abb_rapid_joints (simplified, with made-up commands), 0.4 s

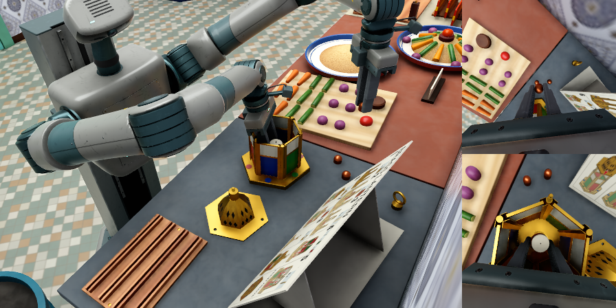R joints 116 -9 -97 103 -81 73 88, 439 210 37, 22 9 -97, 39 -92 0, 45. L joints 133 45 -118 84 -62 97 89, 616 357 197, 0 0 -100, 82 -58 0, 22. Torso joints 486. Base. Camera 939 -449 794, -53 52 -67, 75 66 -8
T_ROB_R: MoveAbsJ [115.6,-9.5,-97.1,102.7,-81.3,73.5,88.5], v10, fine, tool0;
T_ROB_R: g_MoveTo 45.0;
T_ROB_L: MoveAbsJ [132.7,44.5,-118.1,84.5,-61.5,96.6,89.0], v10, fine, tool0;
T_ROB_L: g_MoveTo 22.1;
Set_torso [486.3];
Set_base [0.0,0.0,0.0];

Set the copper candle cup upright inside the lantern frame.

T_ROB_R: MoveAbsJ [115.4,-9.7,-97.3,102.5,-81.4,73.4,88.4], v10, fine, tool0;
T_ROB_R: g_MoveTo 54.9;
T_ROB_L: MoveAbsJ [132.7,44.5,-118.1,84.4,-61.5,96.6,88.9], v10, fine, tool0;
T_ROB_L: g_MoveTo 15.5;
Set_base [-0.1,0.1,0.0];
